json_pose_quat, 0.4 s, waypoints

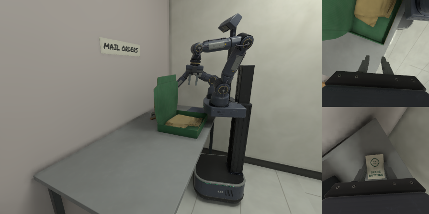R 570 -478 19, 19 -18 -97, -69 -72 0, 49. L 285 399 403, 9 0 -100, -100 -1 -9, 35. Base. Camera 282 1443 520, 21 -94 -27, -98 -21 -2
{"right": {"position": [0.570, -0.478, 0.019], "rotation": [0.049, 0.920, -0.368, 0.121], "gripper": 0.049}, "left": {"position": [0.285, 0.399, 0.403], "rotation": [0.031, -0.709, 0.704, -0.032], "gripper": 0.035}, "base": [0.000, 0.000, 0.000]}

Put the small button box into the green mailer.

{"right": {"position": [0.529, -0.462, 0.115], "rotation": [0.043, 0.940, -0.313, 0.127], "gripper": 0.043}}
